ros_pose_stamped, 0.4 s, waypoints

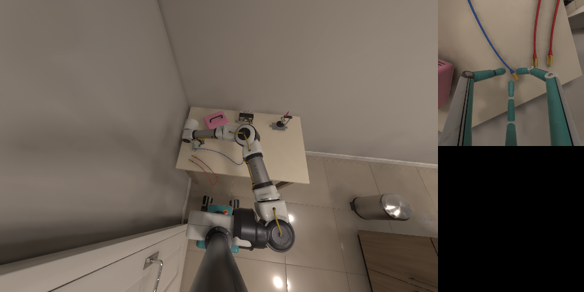R 522 237 44, 0 3 -100, -46 89 3, 28, tips 0 -21 200, 18 10 199, -17 11 200. Camera 62 8 1075, 43 5 -90, 11 -99 0
pose: {position: {x: 0.5224, y: 0.2372, z: 0.0435}, orientation: {x: -0.235, y: 0.972, z: 0.016, w: 0.003}}
gripper: {position: 0.0281}
thumb: {thumb_x: 0.0000, thumb_y: -0.0208, thumb_z: 0.1996}
index: {index_x: 0.0176, index_y: 0.0102, index_z: 0.1993}
middle: {middle_x: -0.0173, middle_y: 0.0106, middle_z: 0.1997}

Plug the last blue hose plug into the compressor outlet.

pose: {position: {x: 0.5268, y: 0.2410, z: 0.0124}, orientation: {x: -0.235, y: 0.972, z: 0.017, w: 0.007}}
gripper: {position: 0.0286}
thumb: {thumb_x: 0.0000, thumb_y: -0.0192, thumb_z: 0.1996}
index: {index_x: 0.0166, index_y: 0.0097, index_z: 0.1993}
middle: {middle_x: -0.0163, middle_y: 0.0095, middle_z: 0.1997}
